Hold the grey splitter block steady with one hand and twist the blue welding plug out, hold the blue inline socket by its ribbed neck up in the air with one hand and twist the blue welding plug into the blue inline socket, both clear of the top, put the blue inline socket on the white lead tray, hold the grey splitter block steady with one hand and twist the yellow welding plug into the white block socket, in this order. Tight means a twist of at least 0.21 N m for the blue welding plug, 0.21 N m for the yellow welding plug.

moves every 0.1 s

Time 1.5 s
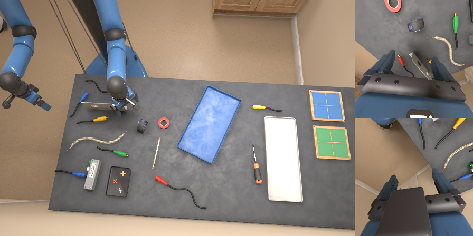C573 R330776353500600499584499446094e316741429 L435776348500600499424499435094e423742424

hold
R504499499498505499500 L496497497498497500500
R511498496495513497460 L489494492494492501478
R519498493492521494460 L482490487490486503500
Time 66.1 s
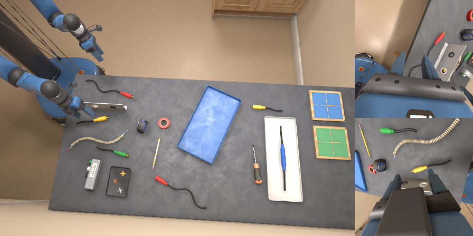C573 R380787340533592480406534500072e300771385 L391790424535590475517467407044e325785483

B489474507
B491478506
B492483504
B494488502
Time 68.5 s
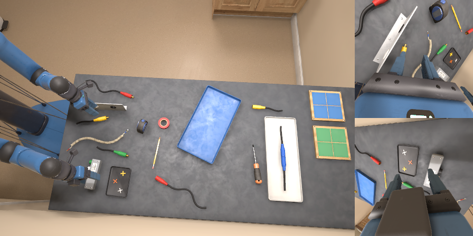C573 R397788262536592487407534483072e308770293 L392790347539590482533467411044e315785394

B510479506
B506488503
hold
hold
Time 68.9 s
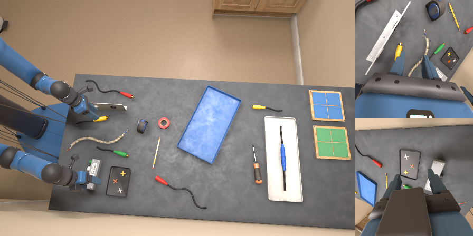C573 R399788259536592487408534482072e310770287 L393790343539590482534467412044e316785388

L495506501504502499500 B500500500
L491514499509503498500
L487521497515505498500
L484526499518506498500
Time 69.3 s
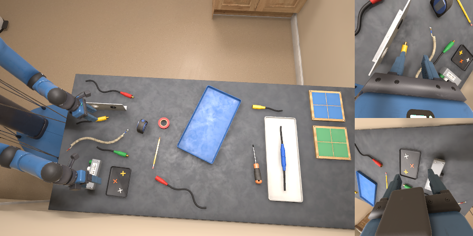C573 R399787259536592487408534482072e310771287 L389797343541591495528482406044e312786388

L486530506518506498500
L491531513515505499500
L497530511509503499500
L502526505
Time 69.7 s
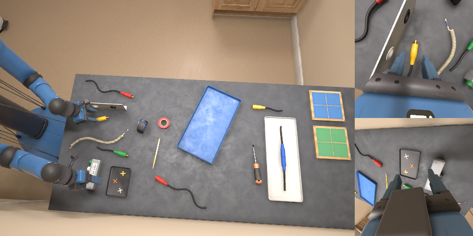C573 R399787259536592487408534482072e310771287 L386811347543590509521500402044e305788390

L502515501
hold
L500500500
hold
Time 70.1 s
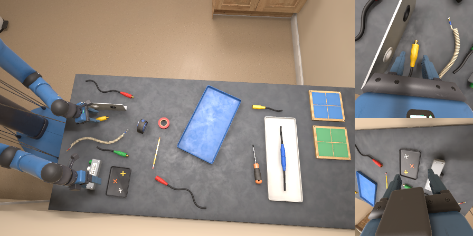C573 R399787259536592487408534482072e310771287 L386813347543590509521499402044e305789391

hold
L501503500
L503508499501499501500
L504512499
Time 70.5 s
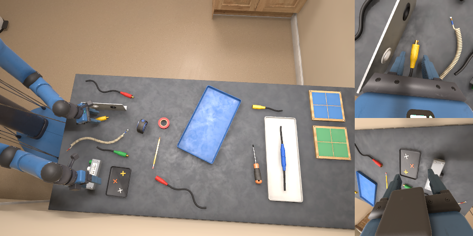C573 R399787259536592487408534482072e310771287 L387816347542590510522500403044e305788391

L504514500
L502513501
L502509501
L501506501
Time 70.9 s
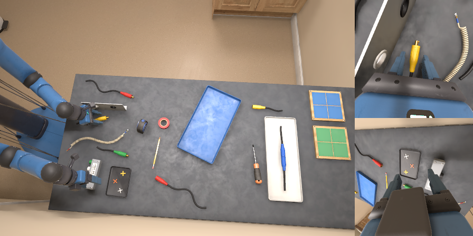C573 R399787259536592487408534482072e310771287 L389821347542590510522501403044e305789391

L501503500
hold
L500500500
L500500500500500500460
L500500500500500500460
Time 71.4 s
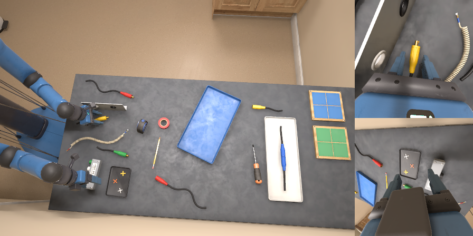C573 R399787259536592487408534482072e310771287 L389822347542590510522500403044e305789391

L500500500500500500460
hold
L499500500500500500467
hold
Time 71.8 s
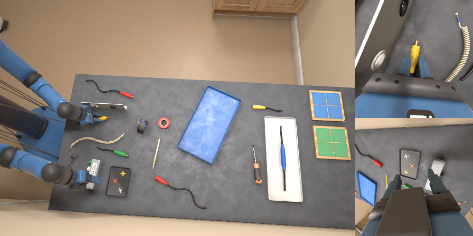C573 R399787259536592487408534482072e310771287 L389822347542590510522500403020e305789391

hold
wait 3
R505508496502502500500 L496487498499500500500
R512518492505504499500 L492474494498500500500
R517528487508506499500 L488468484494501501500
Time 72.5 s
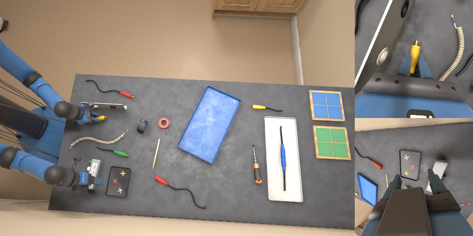C573 R401791257536593489407535486072e310770286 L387816346542590509522499403020e305789391

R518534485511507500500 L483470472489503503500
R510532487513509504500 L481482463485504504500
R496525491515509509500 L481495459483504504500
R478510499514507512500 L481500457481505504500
